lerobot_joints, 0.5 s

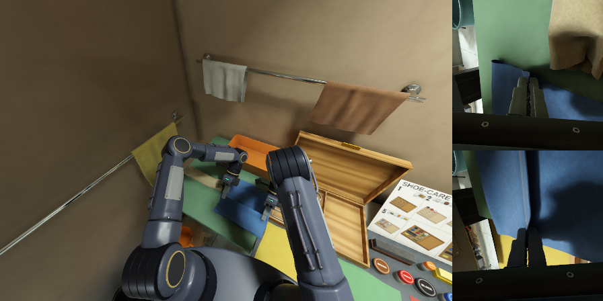R joints -35 71 -43 91 37 78 -91, 362 -78 20, -63 18 -76, 73 -19 -66, 2. L joints 11 73 34 75 -44 96 -62, 418 129 21, -64 17 -75, 73 -20 -66, 2. Torso joints 580. Base. Head 15 45. Camera 52 22 736, 68 18 -71, 26 -97 0
{"right_j1.pos": -35.4, "right_j2.pos": 70.8, "right_j3.pos": -43.4, "right_j4.pos": 91.1, "right_j5.pos": 36.6, "right_j6.pos": 77.8, "right_j7.pos": -91.1, "right_grip.pos": 2, "left_j1.pos": 10.8, "left_j2.pos": 72.6, "left_j3.pos": 33.9, "left_j4.pos": 75.1, "left_j5.pos": -44.3, "left_j6.pos": 95.9, "left_j7.pos": -61.5, "left_grip.pos": 2, "t1.pos": 580.0, "forward.pos": 0.0, "left.pos": 0.0, "turn_left.pos": 0.0, "pan.pos": 14.9, "tilt.pos": 45.1}

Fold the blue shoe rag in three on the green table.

{"right_j1.pos": -35.4, "right_j2.pos": 70.9, "right_j3.pos": -43.3, "right_j4.pos": 90.7, "right_j5.pos": 36.5, "right_j6.pos": 78.0, "right_j7.pos": -90.9, "right_grip.pos": 3, "left_j1.pos": 10.8, "left_j2.pos": 72.7, "left_j3.pos": 33.8, "left_j4.pos": 74.9, "left_j5.pos": -44.4, "left_j6.pos": 96.0, "left_j7.pos": -61.8, "left_grip.pos": 3, "t1.pos": 580.0, "forward.pos": -0.2, "left.pos": 0.1, "turn_left.pos": 0.0, "pan.pos": 15.1, "tilt.pos": 45.0}
